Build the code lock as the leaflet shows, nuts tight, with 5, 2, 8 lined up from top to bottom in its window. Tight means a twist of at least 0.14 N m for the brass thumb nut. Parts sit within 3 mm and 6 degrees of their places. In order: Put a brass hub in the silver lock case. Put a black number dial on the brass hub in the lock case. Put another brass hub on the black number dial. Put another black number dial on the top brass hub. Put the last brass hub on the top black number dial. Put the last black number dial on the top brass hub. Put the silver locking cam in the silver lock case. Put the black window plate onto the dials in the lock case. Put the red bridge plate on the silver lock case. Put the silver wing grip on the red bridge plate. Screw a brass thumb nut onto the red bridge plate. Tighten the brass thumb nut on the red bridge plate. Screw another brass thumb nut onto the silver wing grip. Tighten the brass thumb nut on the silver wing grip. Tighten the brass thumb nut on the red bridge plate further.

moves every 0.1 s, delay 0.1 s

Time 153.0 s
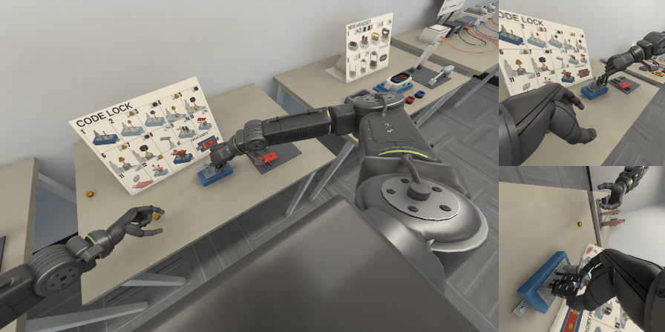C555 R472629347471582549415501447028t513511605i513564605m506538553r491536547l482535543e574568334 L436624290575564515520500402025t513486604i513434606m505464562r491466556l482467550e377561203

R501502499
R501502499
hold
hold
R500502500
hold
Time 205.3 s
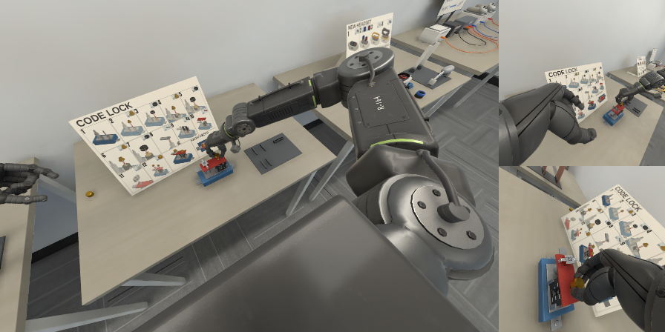C555 R470627352497600500402497519014t513525604i520551605m505552605r492536547l482535543e560550341 L395580295575564515520500402025t513486604i513434606m505464562r491466556l482467550e379539193

R501502499
R501503499
R501503499
R501503499
R501502499
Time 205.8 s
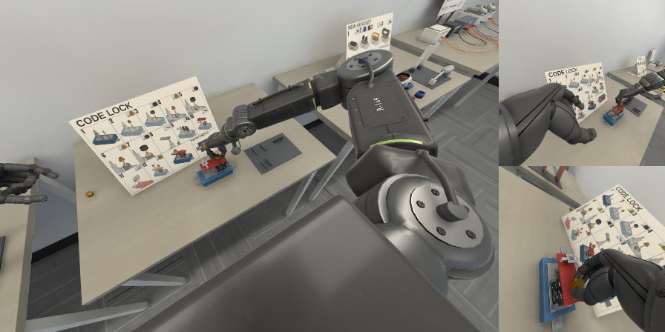C555 R470629352497600500402497519014t513525604i520551605m505552605r492536547l482535543e560551341 L395580295575564515520500402025t513486604i513434606m505464562r491466556l482467550e379539193

hold
R501501499
hold
hold
hold
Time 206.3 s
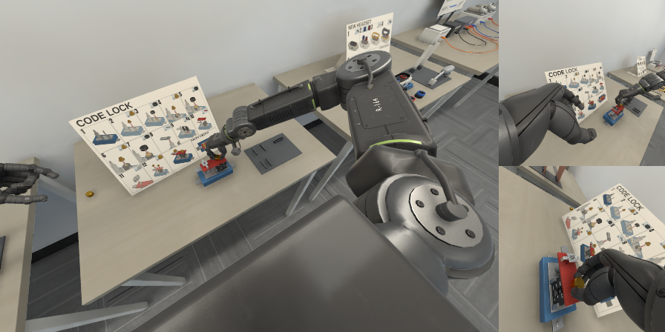C555 R470629352497600500402497519014t513526604i520551605m505552605r492536547l482535543e560551341 L395580295575564515520500402025t513486604i513434606m505464562r491466556l482467550e379539193

R501501499500500501500
R501501499500502501500
R501502498500511501500
R501502498500522500500
R501501499500531500500
R501501499500536500500t504511497i498491497
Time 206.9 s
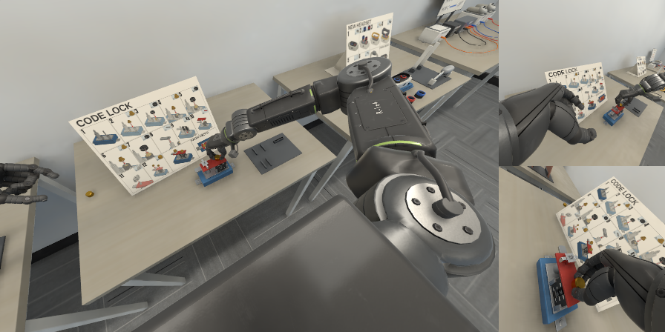C555 R470630352496600500407497536013t511526604i520551605m505553605r492536547l482535543e562556340 L395580295575564515520500402025t513486604i513434606m505464562r491466556l482467550e379539193

R501501500500538501500
R501500500501538501500e489518500
R501500500501538501500
R500500499501537500500
R501501499500537500500
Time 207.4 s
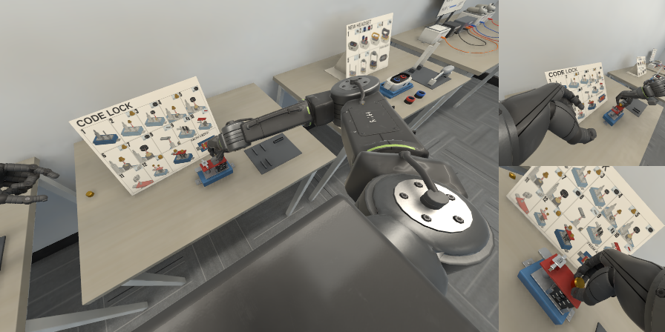C555 R470630352497600502437496578014t513526604i520551605m505552605r492536547l482535543e559563340 L395580295575564515520500402025t513486604i513434606m505464562r491466556l482467550e379539193

R501501499500537500500e472510503
R501501499500537500500e466503504
R499501498500537500500e454477508
R499501498500537499500e441454508
R500501499501537499500e433442504 Le500499501
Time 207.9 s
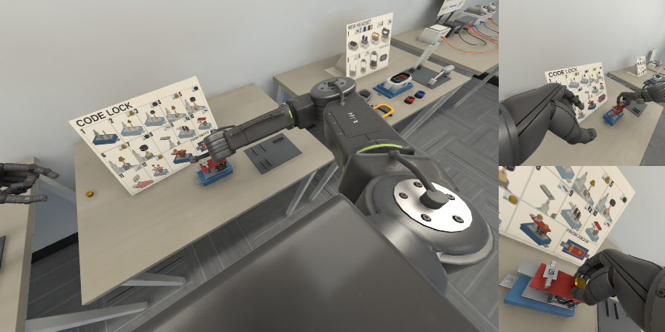C555 R469630352497600503483497599013t512526604i520551605m505553605r492536547l482535543e544560342 L395580295575564515520500402025t513486604i513434606m505464562r491466556l482467550e378539193

R501500500501538499500e434444497
R502499500501536499500e441456491 Le499502502
R502499500501527499500e457472491
hold
hold
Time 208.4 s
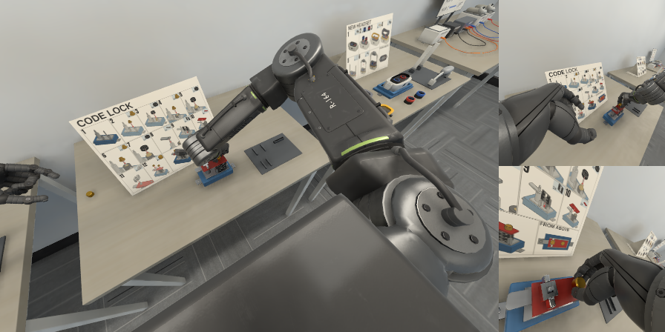C555 R470630352500600505525496597013t512526604i520551605m505553605r492536547l482535543e525544341 L395580295575564515520500402025t513486604i513434606m505464562r491466556l482467550e379539193

hold
hold
hold
R501498500497500500500t502505499i499495499m500497500e501497500
R501497500495500500500t499500500i500499500m500499500e499493499
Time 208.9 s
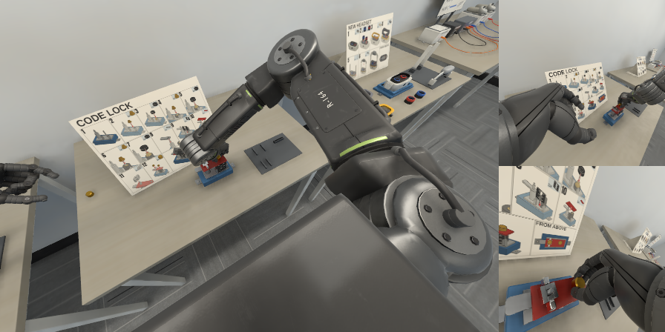C555 R470630352500600504527496596014t513526604i520551606m505553605r492536547l482535543e524543340 L395580295575564515520500402025t513486604i513434606m505464562r491466556l482467550e379539193

R502497500496499500500t500499500i500501500m500501500e500490499
R501498500498498500500t500499500i500502500m500502500e497489498
R496498501499497500500t500498499i500502499m500502499
R490499500500497500500t500498500i500502500m500503500
R486499496500497500500t500498500i500502500
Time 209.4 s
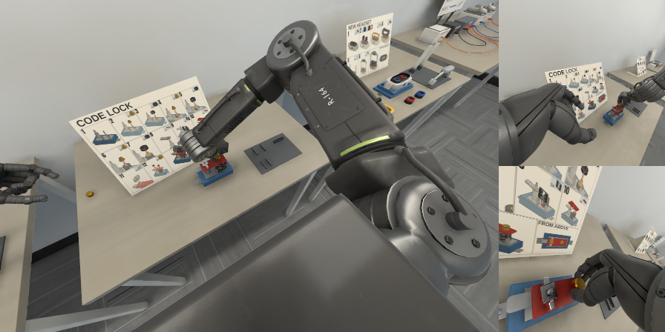C555 R469629352500600500524500597020t512523604i521554605m504556605r492536547l482535543e522540340 L395580295575564515520500402025t513486604i513434606m505464562r491466556l482467550e379539193

R488500490500496500500t500499500m500502499
R501499487500496500500m500500499
R515499488500496500500
R528499490500497501500m500494498
R533500495500497501500m499490498e524493505
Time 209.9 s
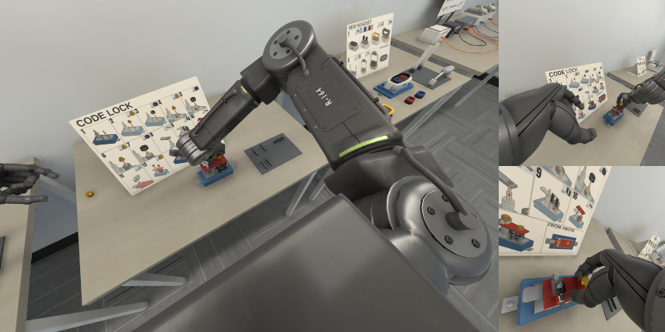C555 R469629349500600501519499598027t512522604i522558606m505566606r492536547l482535543e524539339 L395580295575564515520500402025t513486604i513434606m505464562r491466556l482467550e379539192

R525500508500497500500m499488497
R511500521500497500500i496490498
R495500523499497499500i497490498m500499500
R483500518499497500500i499499499m500502501r500500501l500500501
R476500509500496500500i500503500r500499503l500500503
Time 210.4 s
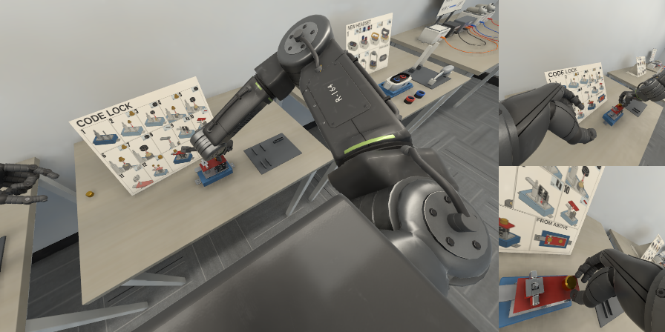C555 R472629355500600500515500599023t509519604i519554605m504555604r492536547l482535543e527539341 L395580295575564515520500402025t513486604i513434606m505464562r491466556l482467550e378539193

R474499501t504503500m501502501
R479498489501496500500t509507501r500500503e480501495
R490499478t508510500r500500502e486498496
R507499476500496500500t502504499l500500501e499495499
R521499482500496501500t499500499r500500502l501498503e514495503
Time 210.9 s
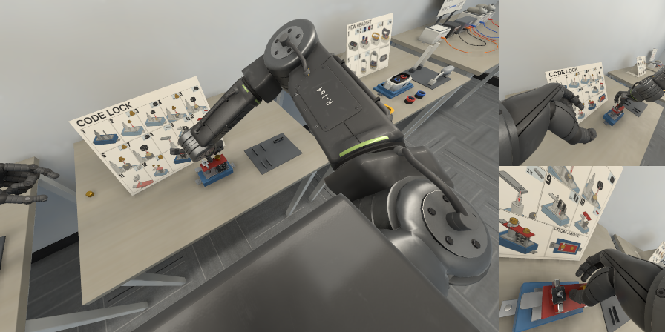C555 R466629350501600500510500600022t515523604i520558605m505558605r492535551l482535546e522539339 L395580295575564515519500402025t513486604i513434606m505464562r491466556l482467550e379539193

R531499491500496501500t498498500e524494505
R534500498499497500500 L503498499
R524500510499497500500m498490498r500500501e525502505
R508499522500497500500i498492499l500500501
R491500523500497500500i499494499m500499500r500499501
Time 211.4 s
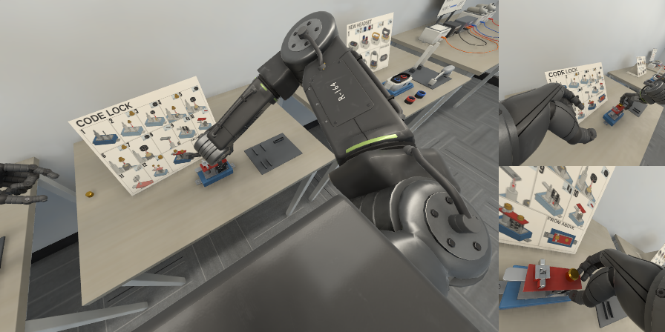C555 R474629351500600500504500600024t513521604i520559605m505557605r492535553l482533549e531538341 L395580295575564515520500402025t513486604i513434606m505464562r491466556l482467550e378539193

R481500516500497500500i500498500m500501500
R475500506500497500500i500500501r500499501
R474499498501496500500i500501500m500501500
R481499486501496500500t508508500i500501500r500499501
R493499476500496500500t507511499e488499497
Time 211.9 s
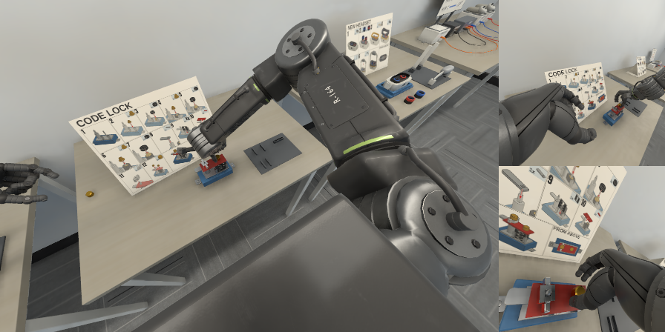C555 R465629354501600500499500600027t512518605i520557605m505558605r492534555l482533550e526540340 L395580295575564515520500402025t513486604i513434606m505464562r491466556l482467550e379539193

R510500476500497501500t502504499r500500501e503494500
R523499484500497501500t499500500
R531499495500497500500
R534500502499497500500m499493498
R522500513499497500500m499489498
